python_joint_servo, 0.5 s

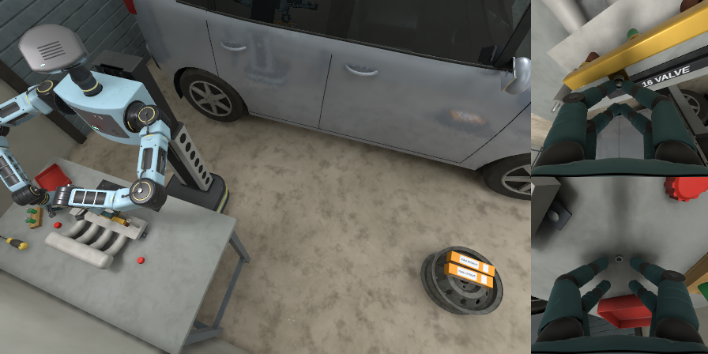R joints 88 48 -119 99 -96 77 -86, 411 -277 841, -18 -22 -96, 76 -65 0, 27, tips 19 -22 131, 19 21 131, -19 21 131, -19 -21 131. L joints 79 29 -90 105 -88 99 -41, 363 84 952, -26 14 -96, -48 -88 0, 5, tips 19 9 131, 19 -11 131, -19 -5 131, -19 7 130. Torso joints 740. Base. Camera 511 877 1950, -42 -21 -88, -34 94 -6
right.servo_j([1.535, 0.834, -2.077, 1.732, -1.676, 1.341, -1.503])
right.gripper.move(0.027)
right.move_thumb(0.019, -0.022, 0.131)
right.move_index(0.019, 0.021, 0.131)
right.move_middle(-0.019, 0.021, 0.131)
right.move_ring(-0.019, -0.021, 0.131)
left.servo_j([1.380, 0.501, -1.563, 1.834, -1.534, 1.729, -0.718])
left.gripper.move(0.005)
left.move_thumb(0.019, 0.009, 0.131)
left.move_index(0.019, -0.011, 0.131)
left.move_middle(-0.019, -0.005, 0.131)
left.move_ring(-0.019, 0.007, 0.130)
torso.move(0.740)
base.move(0.000, 0.000, 0.000)

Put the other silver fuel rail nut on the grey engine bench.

right.servo_j([1.529, 0.828, -2.078, 1.722, -1.673, 1.340, -1.507])
right.move_thumb(0.019, -0.022, 0.132)
right.move_middle(-0.019, 0.022, 0.131)
right.move_ring(-0.019, -0.022, 0.131)
left.servo_j([1.410, 0.469, -1.599, 1.839, -1.580, 1.761, -1.011])
left.gripper.move(0.000)
left.move_thumb(0.019, -0.001, 0.126)
left.move_index(0.019, 0.004, 0.124)
left.move_middle(-0.019, 0.009, 0.124)
left.move_ring(-0.019, -0.006, 0.124)
